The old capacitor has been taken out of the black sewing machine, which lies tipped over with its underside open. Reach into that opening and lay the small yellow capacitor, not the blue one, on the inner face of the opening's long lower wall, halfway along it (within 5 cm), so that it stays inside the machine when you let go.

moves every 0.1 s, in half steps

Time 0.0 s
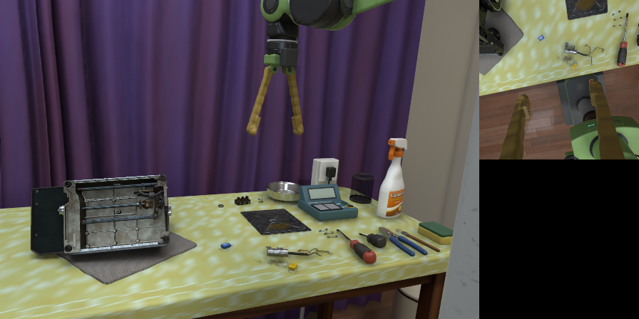C513 R521533465500600500593500537096e614436359

R501498498500500500460
R504508495503504500460
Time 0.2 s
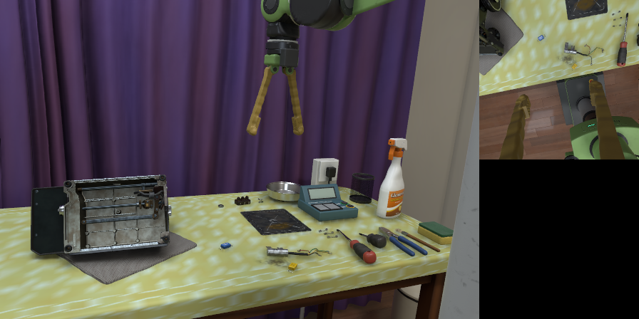C513 R521533465500600500593500536096e614436359

R508526494505510497460
R515552489511520496500
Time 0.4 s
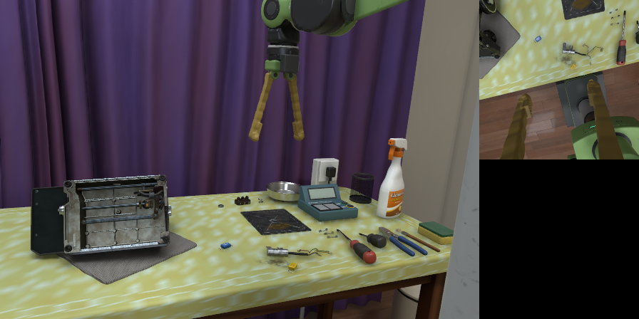C513 R522537465501600502595498532087e615436358

R520576488518530494460
R527592484522538492460
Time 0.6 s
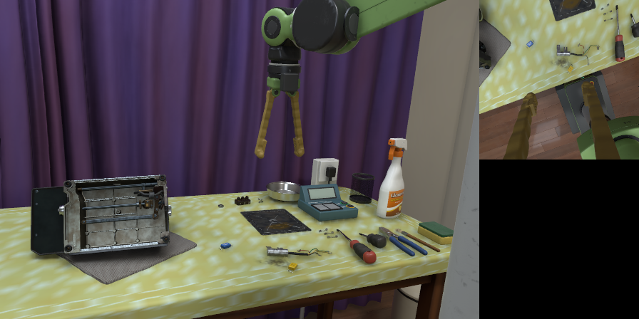C513 R525547463504599509598494519069e616437358

R526598485525542492460
R526600488527542496465
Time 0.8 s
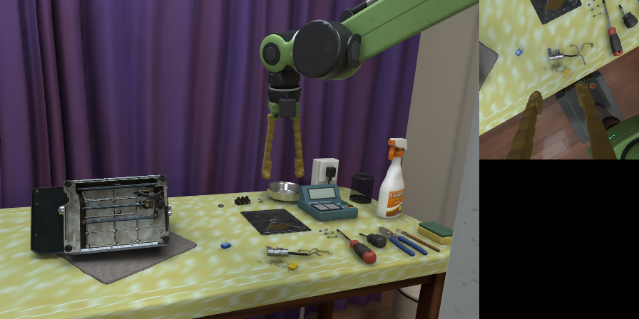C513 R527558462509598518599490503051e616437359

R527602489528542498500
R526604493527542499500
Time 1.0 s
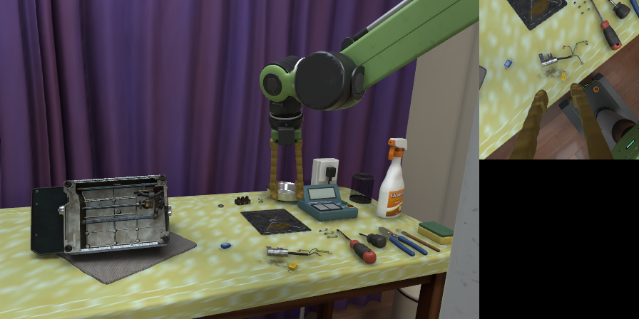C513 R530570462513596526599490486033e614436361

R524602497528540500500
R523598501527538502500
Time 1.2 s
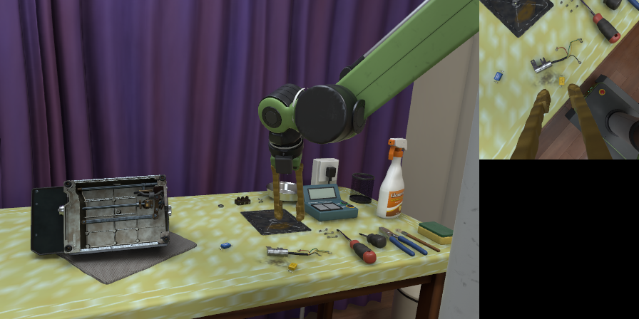C513 R533581462517592535595493471030e608436366

R520592504526536503500
R516576509520528504500
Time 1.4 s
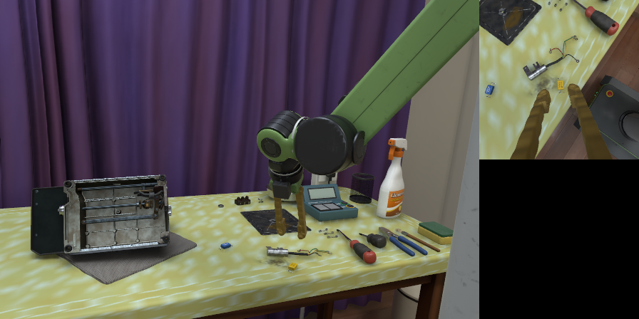C513 R535591463520589541591498459030e599436374

R510554506512516502500
R507528504506508500500
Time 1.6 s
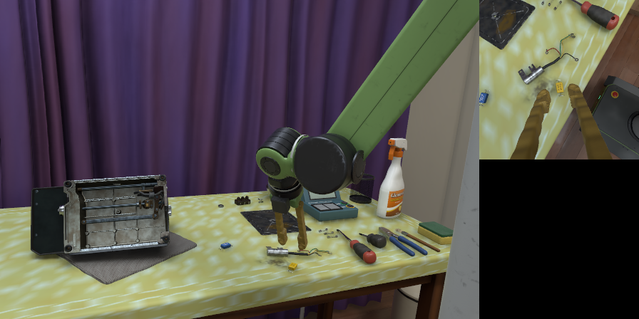C513 R536596464522587543589500455030e591437379

hold
R501498498
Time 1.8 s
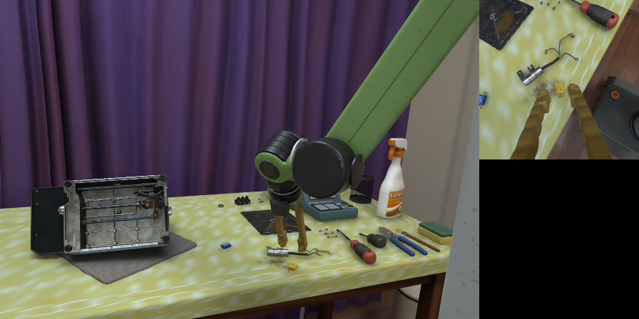C513 R536597464522587544589500454030e589437381

hold
hold
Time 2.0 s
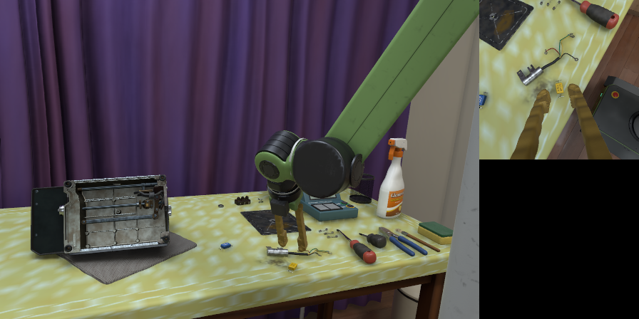C513 R536597464522587543589500454030e589437381

R500498497
hold
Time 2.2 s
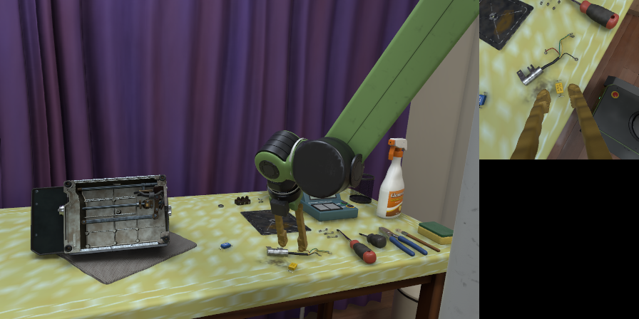C513 R536597464522587543589500454030e589437381

R500496494
hold
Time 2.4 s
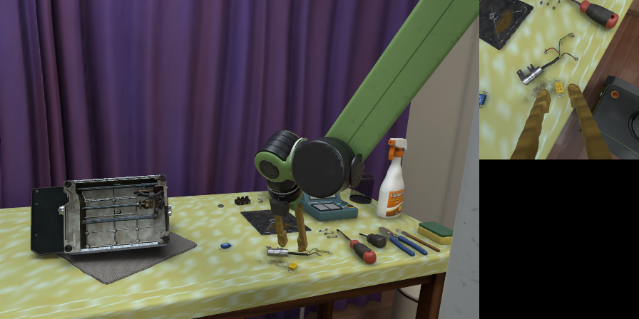C513 R536597463522587543589500454030e589437381

hold
hold
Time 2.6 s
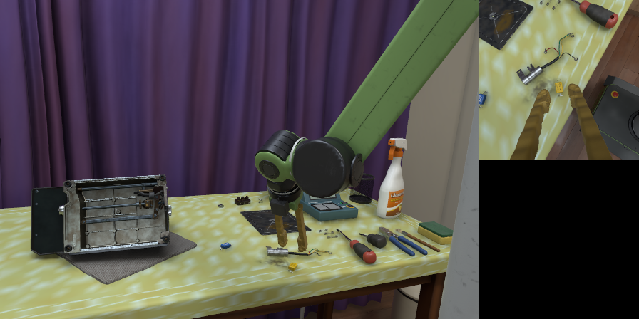C513 R536597463522587543589500454030e589437380

R502516504
R504534511
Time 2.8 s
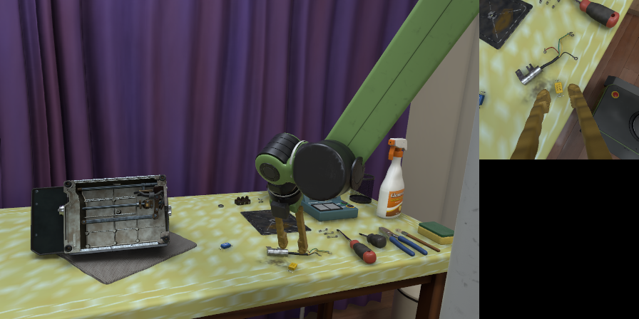C513 R536599464522587543589500454030e588438382

R501546517499502502500
R506548515
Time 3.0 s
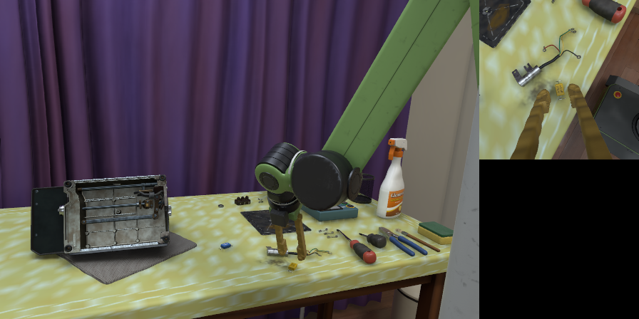C513 R536604466522588543589500454030e582439387

R504542511
R504532508
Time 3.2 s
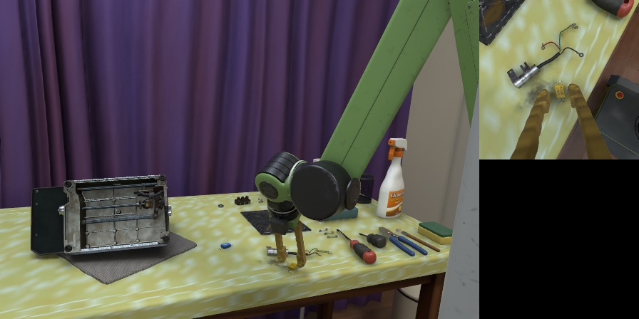C513 R537609467522588543589500454030e577441392

R503522505
R503516503
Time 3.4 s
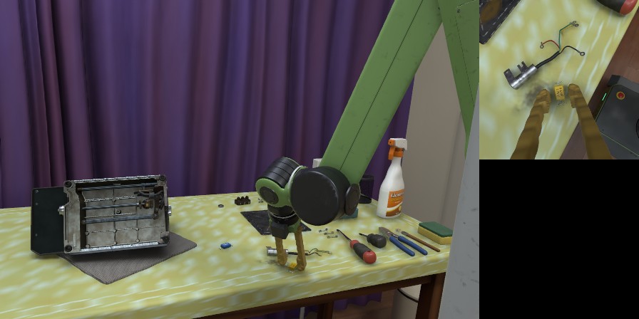C513 R537612468522588543589500453030e574443394

hold
hold
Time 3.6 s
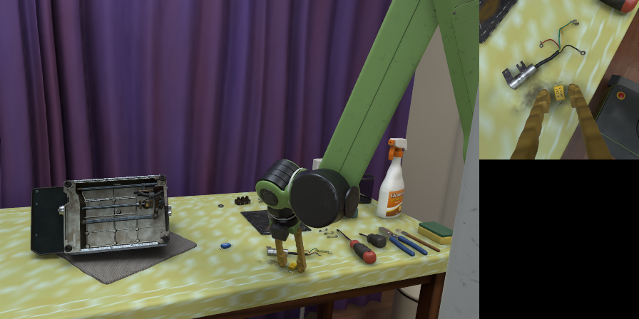C513 R537612468522588543589500453030e573443396

R500498497
hold
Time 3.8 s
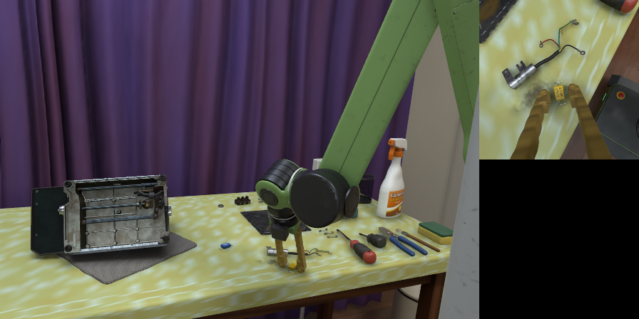C513 R537612468522588543589500453030e573443396

R500498500500500500470
hold
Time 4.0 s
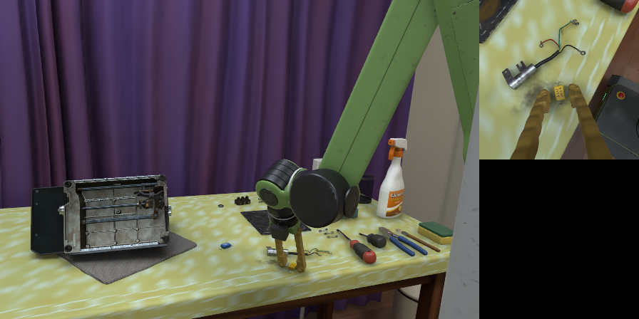C513 R537612468522588543588500453030e573443396

hold
R500498497
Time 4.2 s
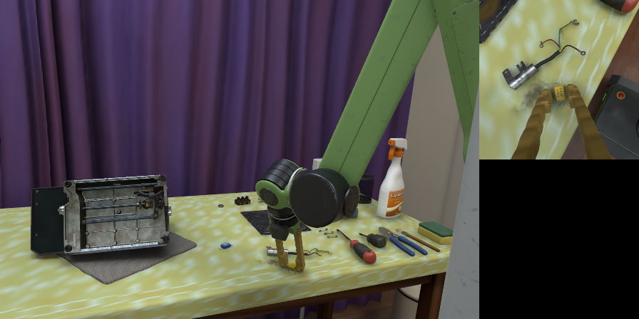C513 R537612468522588543588500453020e573443396

hold
hold
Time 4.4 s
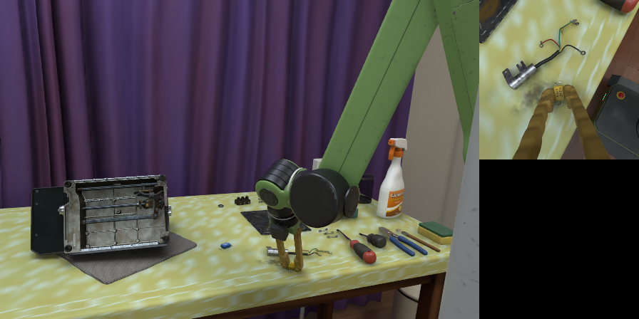C513 R537612468522588543589500453015e573443396

hold
hold
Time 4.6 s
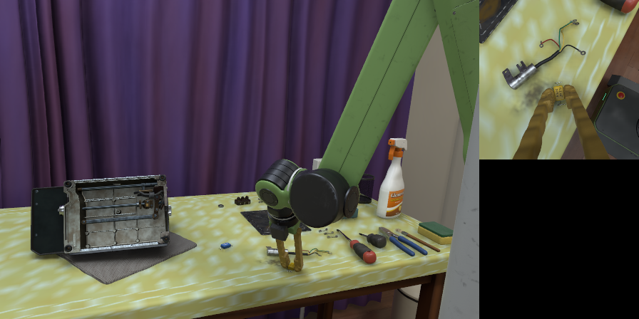C513 R537612468522588543589500453015e573443396

hold
hold
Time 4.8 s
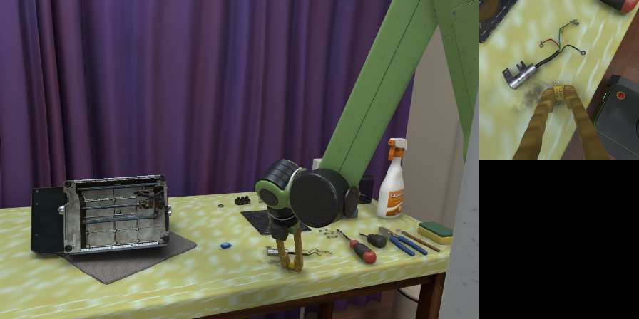C513 R537612468522588543589500453015e573443396

R497480497
R491458495500498500500
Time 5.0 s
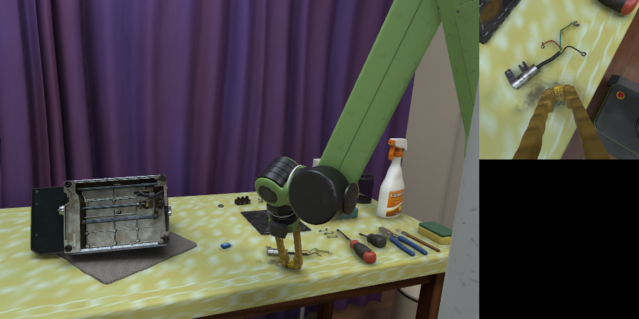C513 R537610468522588542588500453015e574443394

R474438494496494499500
R451426493494490498500
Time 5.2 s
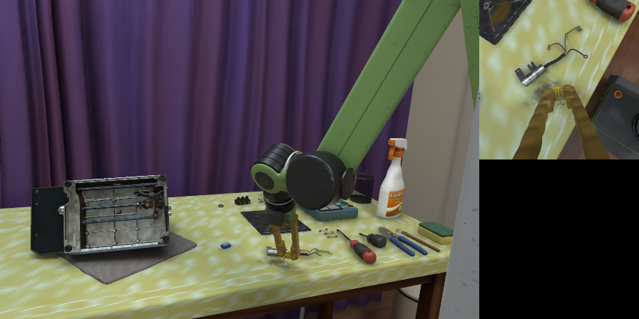C513 R533603468522589541590498456015e580440389

R430428490491486498500
R414438487491484498500
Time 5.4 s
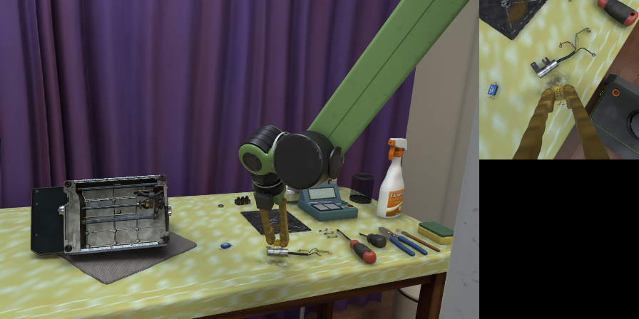C513 R525595467521590539592496461015e585438384

R403450488488484498500
R398456487488482498500
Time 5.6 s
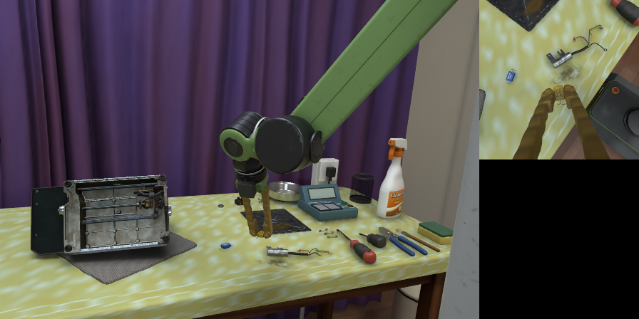C513 R515590465520591536594493466015e585438383

R394464486487482500500
R392470485487482500500
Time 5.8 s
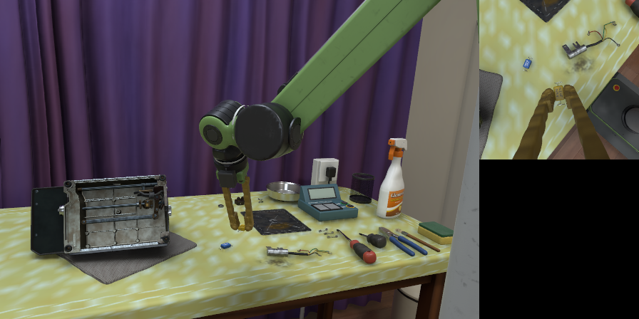C513 R503586464518593533596491473015e582439383

R391476487487482500500
R390480488489482501500
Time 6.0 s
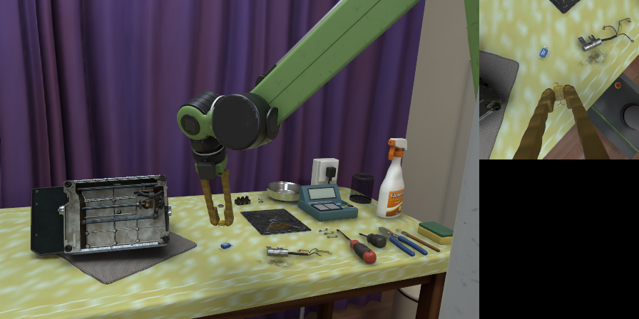C513 R492584463517594530597489480015e578440384

R388484490489482501500
R387488488489482501500
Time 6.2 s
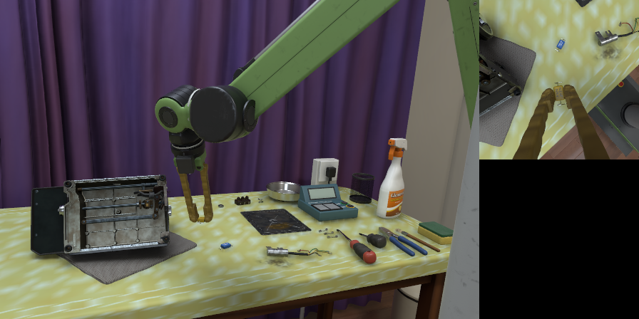C513 R480582462515595527598488487015e572441386

R387492488489482501500
R388494490489482501500
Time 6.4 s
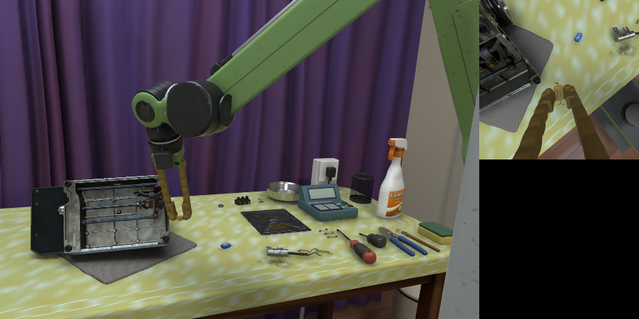C513 R468582461514596524599487493015e566444388

R387500491489482501500
R389506492487482502500
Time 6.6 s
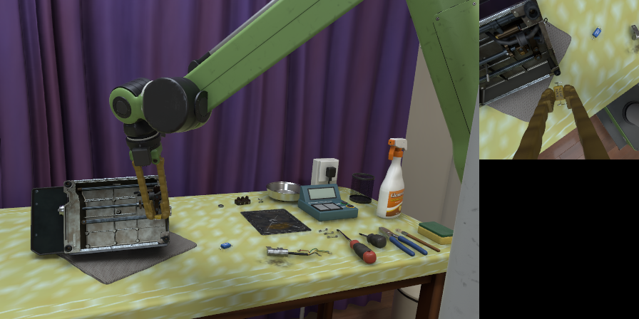C513 R456582460513597521599487501015e559447390

R393512496490482502500
R406516499492486504500
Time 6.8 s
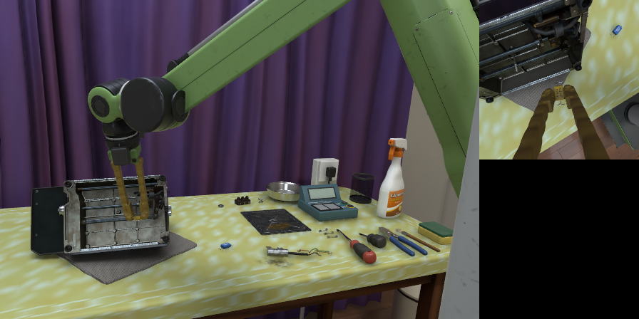C513 R445583460511598518599487507015e551451393

R434522504495492503500
R464522509
